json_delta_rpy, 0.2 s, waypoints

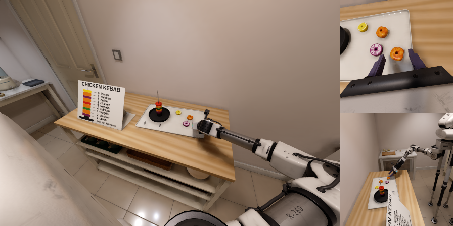R 817 150 61, 67 31 -67, 42 -91 0, 63. Base. Camera 244 43 608, 68 39 -62, 50 -86 0

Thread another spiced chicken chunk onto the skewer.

{"arm": {"position": {"x": 20.0, "y": 9.3, "z": -36.0}, "rotation": {"roll": 0.0, "pitch": -0.1, "yaw": 0.0}}, "base": {"forward": 0.1, "left": 0.0, "turn_left": 0.0}}
